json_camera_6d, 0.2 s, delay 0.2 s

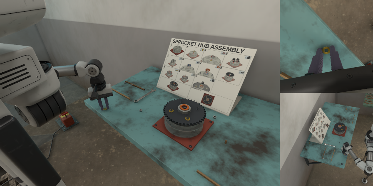R -184 74 798, 9 83 55, -97 20 -15, 17. Base. Camera 500, -9 -83 -55
{"arm": {"position": [-0.184, 0.074, 0.798], "rotation": [0.234, 0.518, -0.823, -0.968, 0.200, -0.150], "gripper": 0.017}, "base": [0.000, 0.000, 0.000]}

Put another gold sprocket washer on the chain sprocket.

{"arm": {"position": [-0.141, 0.031, 0.756], "rotation": [0.403, 0.476, -0.782, -0.911, 0.287, -0.296], "gripper": 0.000}, "base": [0.000, 0.000, 0.000]}
